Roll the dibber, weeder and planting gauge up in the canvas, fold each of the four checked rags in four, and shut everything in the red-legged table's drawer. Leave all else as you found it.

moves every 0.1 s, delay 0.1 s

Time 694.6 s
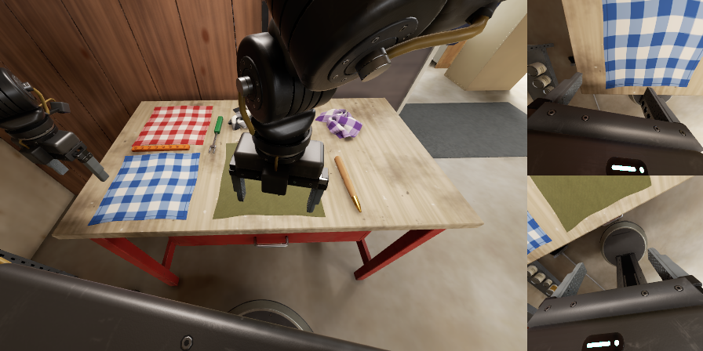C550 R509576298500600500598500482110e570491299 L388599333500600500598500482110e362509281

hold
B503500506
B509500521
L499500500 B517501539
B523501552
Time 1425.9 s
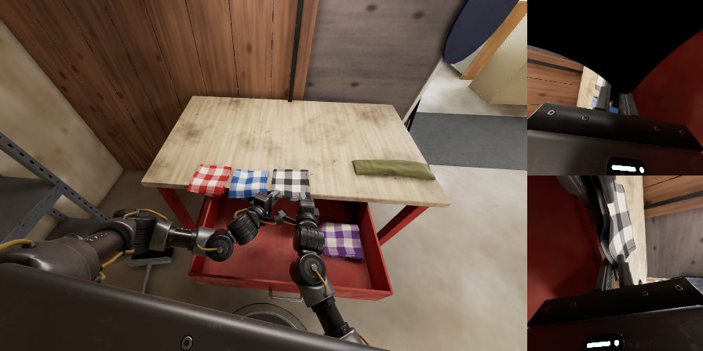C550 R540658357508534594503406534013e555644233 L517658359554530579497594466014e418623306

R500502499500500500494 L500503498500500500493
R500502499 L500503499500500500493
R500504499 L500503499500500500493
R500503499
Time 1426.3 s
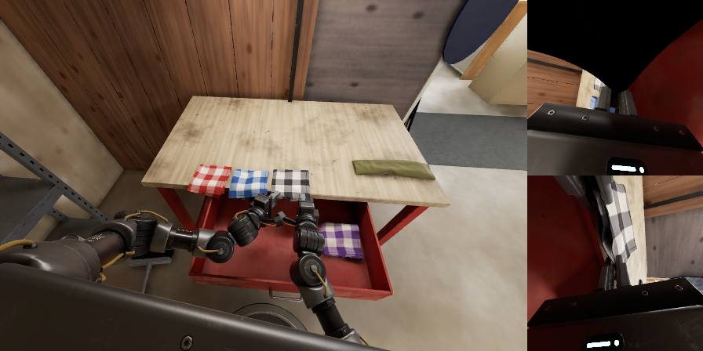C550 R540659357508534594502406534006e555644232 L518659359554530579497594466014e418624305

hold
hold
hold
R500501500
L500501500
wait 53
Re506500503
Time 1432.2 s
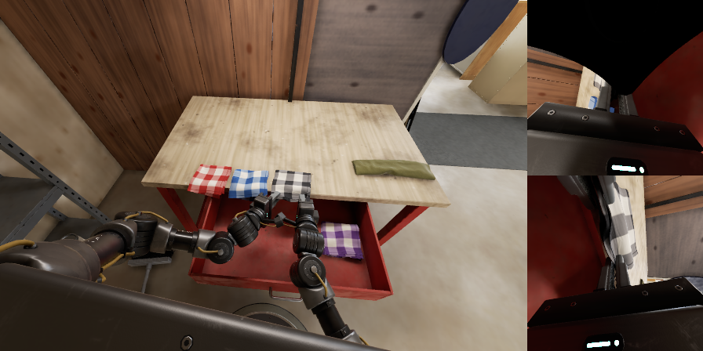C550 R540659357508534594503406534005e555645232 L517659358554530579497594466014e418624305

Re516501507
Re525501512
Re527501514 L500501500
R500500501e524500514
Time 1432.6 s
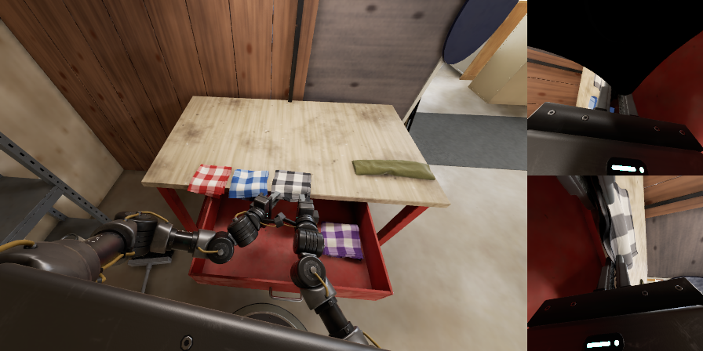C550 R540659356508534594503406534005e563645236 L517659358554530579497594466014e418624305

R500499501499500500500e515500510 L500499500499500500500
R501496501497500500500 L500496500497500500500e498494506
R502492501495500501500 L501492501494500501500
R502488502493500501500 L502489501492500501500
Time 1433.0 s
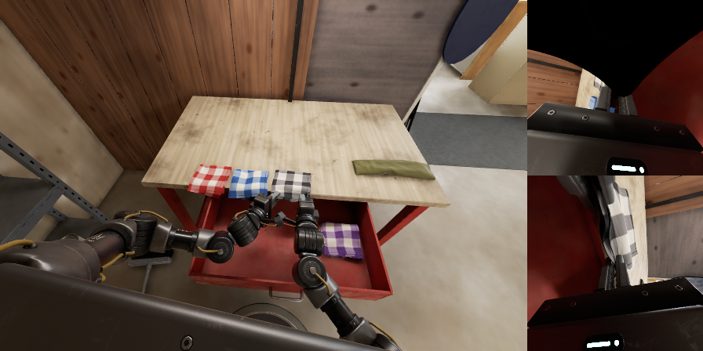C550 R540658357508537593503407537005e567645239 L517658358554532578497593464013e418622307

R502485501491500501500 L503485501491500500500
R503482501489500501500 L504482501490500500500
R503481501489500501500 L503481502489501501500
R503481502489500500500 L503481502489501501500
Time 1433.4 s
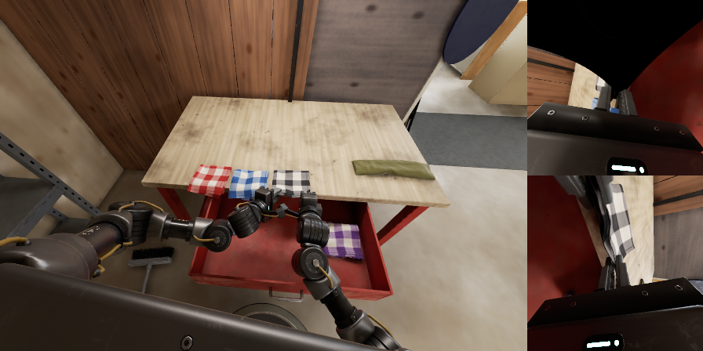C550 R541652357507549587504413549005e563644245 L519652359553543573497587451013e415616312

R503484502490501500500 L503484501490500501500
R502487501492501501500 L502487501492500501500
R501491500494500501500 L501491500494500501500
R501495500 L501494500496500501500
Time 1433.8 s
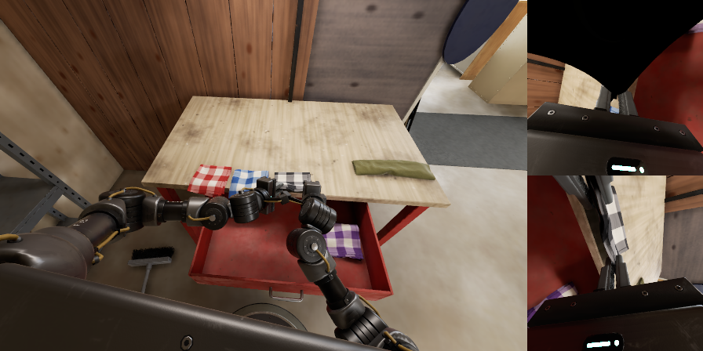C550 R542646357507560580505420559005e559641254 L520646359553552567495580441013e413612316

R501498500498500500500 L501497500
hold
hold
hold
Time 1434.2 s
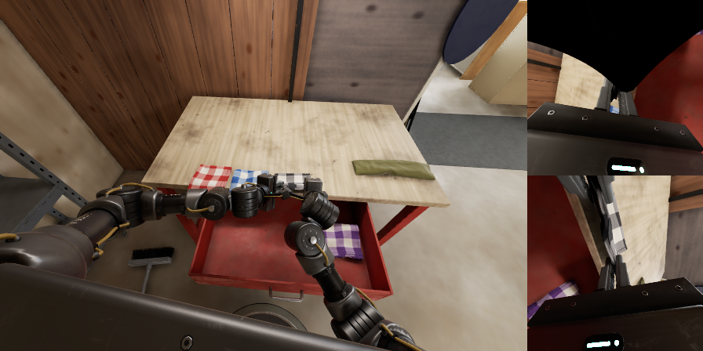C550 R542645357506562578505421562005e558640255 L520645359552555566495579439013e414611317

R499499500e506500504
Re525498513
Re542494522
Re548490527
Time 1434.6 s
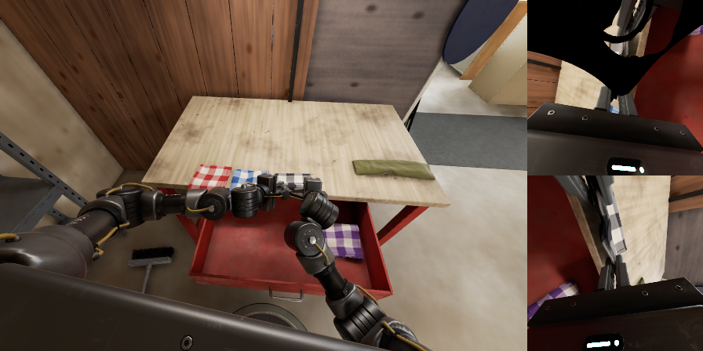C550 R542645358507561579505421561005e567639260 L520645359552554566495579439013e414611317

Re547485529
Re544481529
Re541478529
R500500500e536477528
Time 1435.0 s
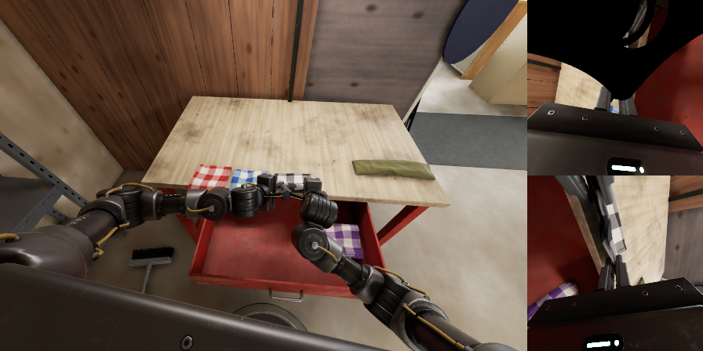C550 R542645358507561579505421561005e585632272 L520645359552555566495579439013e414611317

Re533476525
Re529476521
Re526478516
Re523481512
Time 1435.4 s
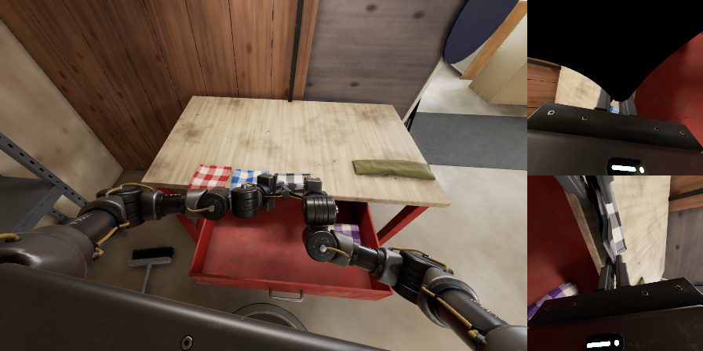C550 R542645358507561579505421561005e597622282 L520645359552555566495579439013e414611317

Re520484508
Re518487505
R500500499e516490502
Re513491501
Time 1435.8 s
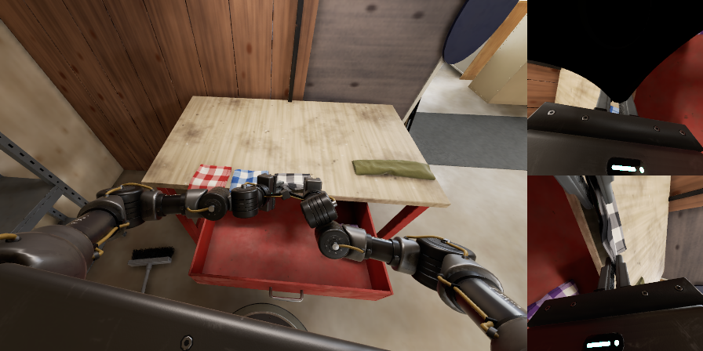C550 R542645358507561579505421561005e605615285 L520645359552555566495579439013e414611317

Re512493500
Re512491501
hold
Re506497499
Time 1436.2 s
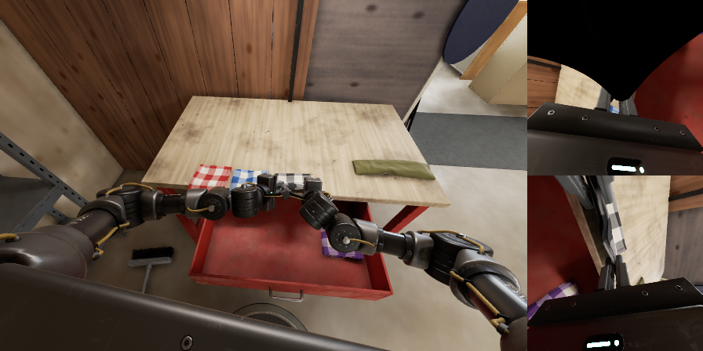C550 R542645358507561579505421561005e609612286 L520645359552555566495579439013e414611317

R500498499 L501498500499500499500
R501494500498500500500 L501495500498500500500
R501491499495500501500 L503490499496500500500e504494507
R503486499493500501500 L505485499494500500500e508491511
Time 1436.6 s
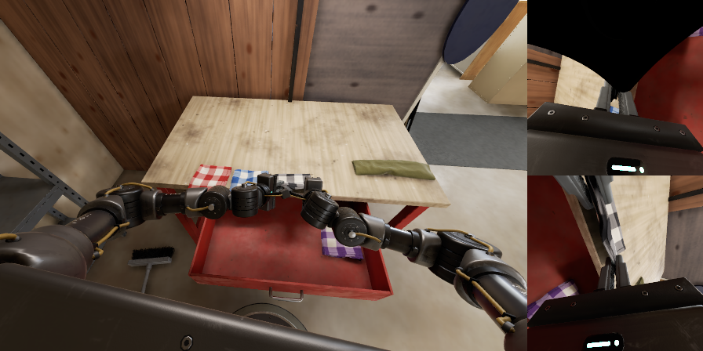C550 R542643358507563577505422563005e608616282 L520644359552556564495578437013e414610318

R506480500492500501500 L507480499491501500500e515486517
R508476501491500501500 L507477500490500501500e523482521
R509475500490500500500 L506476500489500502500e529475525
R509475499490501500500e459510501 L507477499489500502500e530471526
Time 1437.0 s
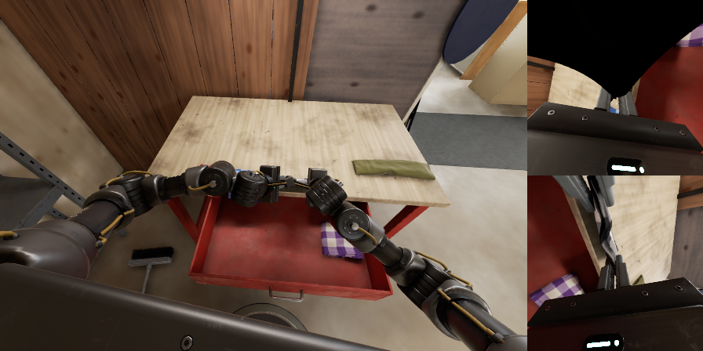C550 R545635357505573569506431572005e591630272 L523635359553563557495570429013e422603326

R509478497491501501500e468504505 L507480497490500502500
R509483494492500501500 L508484494491499502500e523473520
R508488491494500500500 L509489490494500501500e518473516
R508493488 L509494488496500501500e514475513
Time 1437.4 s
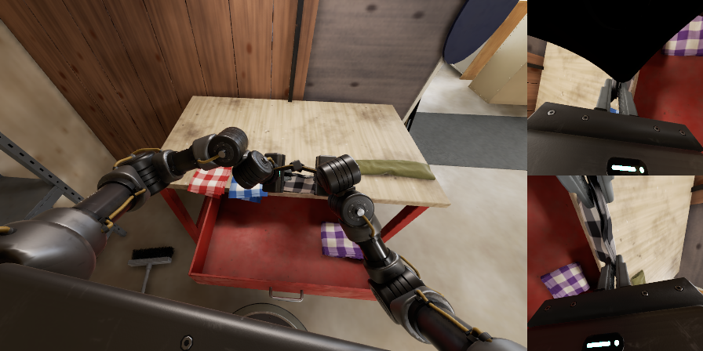C550 R548627355504581559506441581005e580632273 L526627357551571549494560420011e431592334

R508499487498501500500 L508500486497500501500e512484508
R508504487498500500500 L508504487497500500500
R507510490498500500500 L507509489498500500500
R505514493498500500500 L505514493
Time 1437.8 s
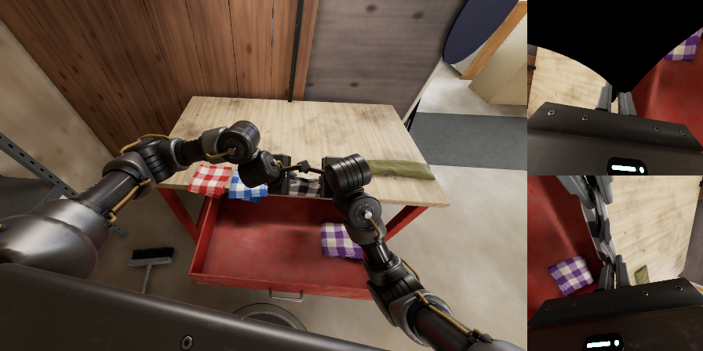C550 R552628350504583556506444582005e581634270 L529628352551573546493556417011e435589336

R504519496 L504519496499500500500
R503522498499500500500 L503523498
R503524500499500500500 L503524500499500500500
R503525500499500500500 L502525500499500500500
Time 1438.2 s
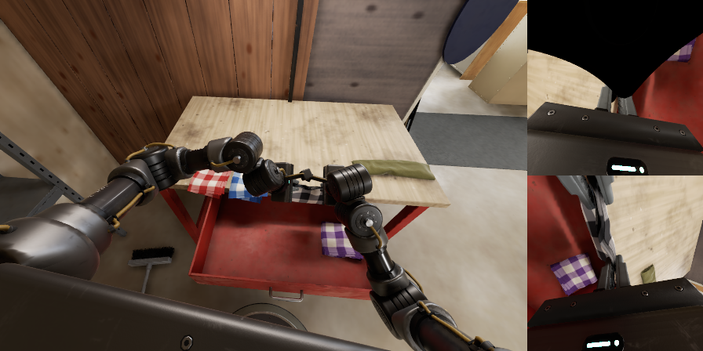C550 R553636349504584555507445583005e582636264 L531636351551574544493555417011e435596332

R503525501499500500500 L502524501499500500500
R503524501499500500500 L502524501499500500500
R502522502498500500500 L502522502499500500500
R501521503 L501521503498500500500
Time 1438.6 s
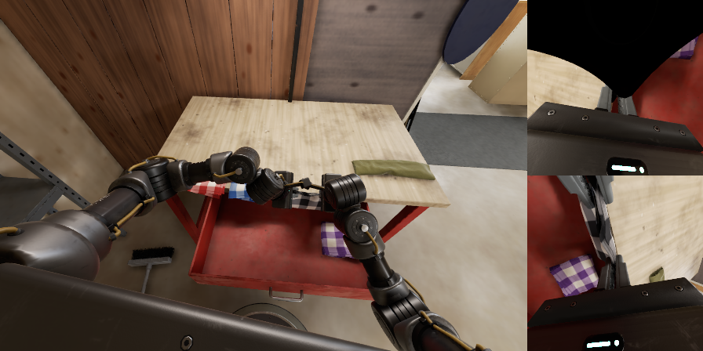C550 R555646349504585553507447584005e582638260 L532646351550575543493553416011e433602328

R500519504499500500500 L501519504
R500519504499500500500 L501519504498500499500
R501518503498500500500 L501518503
R501516501498500500500 L500516501499500500500
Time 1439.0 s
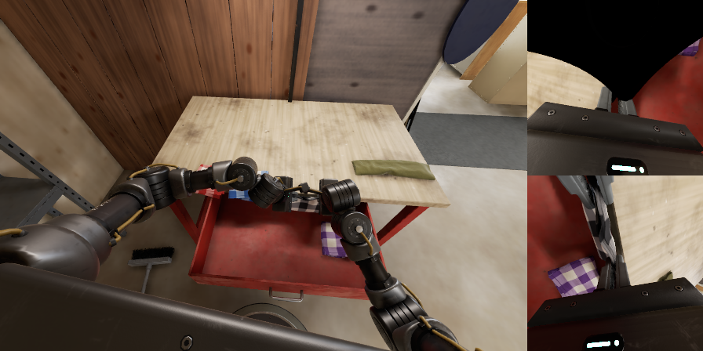C550 R555654351504586551507449586005e580639258 L533654353551576541493551414011e432605326

R500514498498500501500 L499515498498500500500
R499513495498500501500 L499513495497500500500
R499513492498500500500 L499512493e500503498
R499512490497500500500 L500512490498500500500
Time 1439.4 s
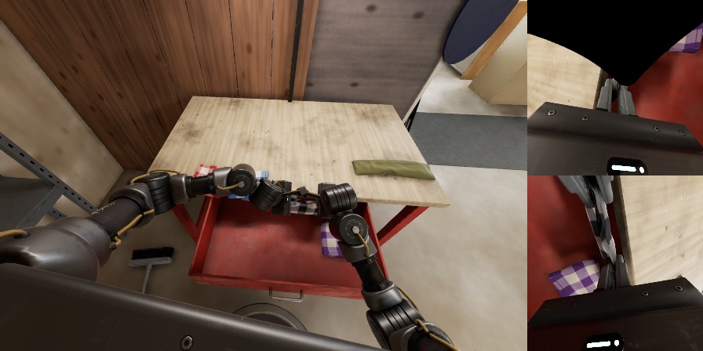C550 R555660350504587548507451587005e579640255 L532660352551577539493548413011e432607324

R499512489497500500500 L499512488497500501500
R499512488497500500500 L499512487497500501500
R499513488497500500500 L499513488497500500500
R499513488497500501500 L499514488497500500500
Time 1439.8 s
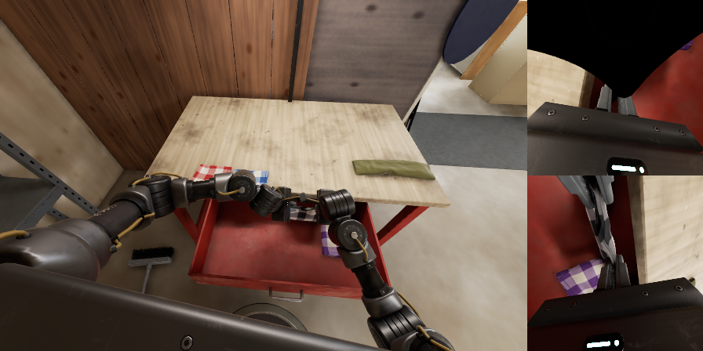C550 R554665345504589545507455589005e579641252 L532665347550579536493545411011e432610323

R499514488496500501500 L499514488496500500500
R499515487496500500500 L499514488496500500500
R499515487496500500500 L499515488496500500500
R499516487496500500500 L499516487496500501500
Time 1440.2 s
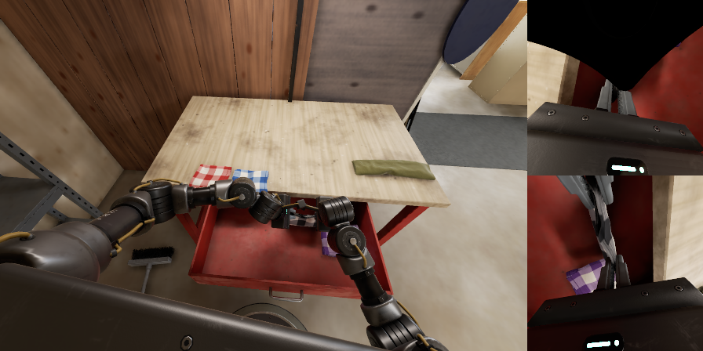C550 R554671340503592540507460591005e578643248 L532671342550581531493540409011e431613320

R498515487495500500500 L499516486496500501500
R499515486495500500500 L499515486496500500500
R499516486495500501500 L498515486495500500500
R499516486495500501500 L498515486495500500500
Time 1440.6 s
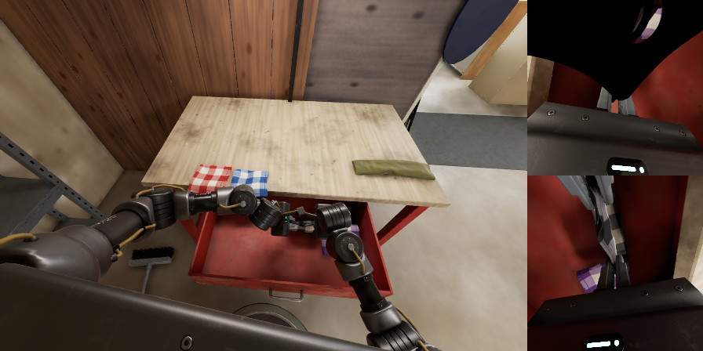C550 R553678335503594534507466594005e576644244 L531678337549583526493534406011e432616317

R499514487496500500500 L499515487495500500500
R499514487496500500500 L499514487496500501500
R499513488496500500500 L499513488496500501500
R499512488496500500500 L499512488497500500500
